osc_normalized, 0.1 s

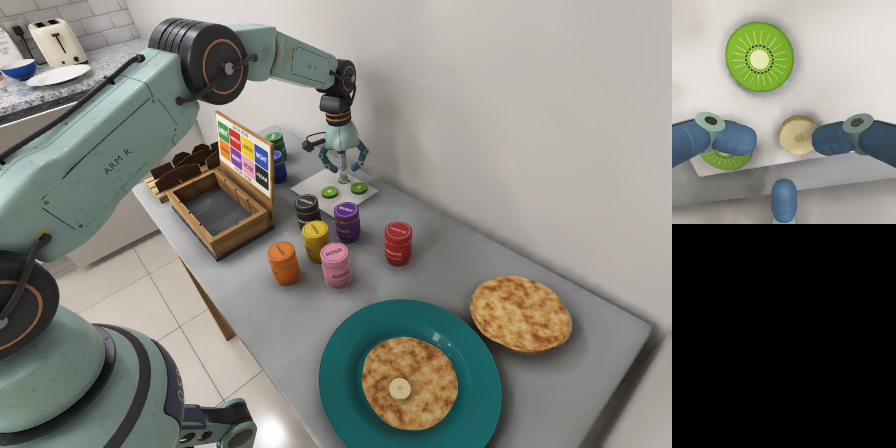R 582 299 38, 0 -1 -100, 50 86 -1, 40, tips 0 -28 132, 24 14 133, -24 14 133. Base. Camera 217 -407 565, 31 69 -66, 87 -49 -10

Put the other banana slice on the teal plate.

[0.004, 0.016, -0.018, 0.000, 0.000, 0.000, 0.44, 0.000, 0.000, 0.000, 0.000, 0.000, 0.000, 0.000, 0.000, 0.000, 0.000, 0.000, 0.000]
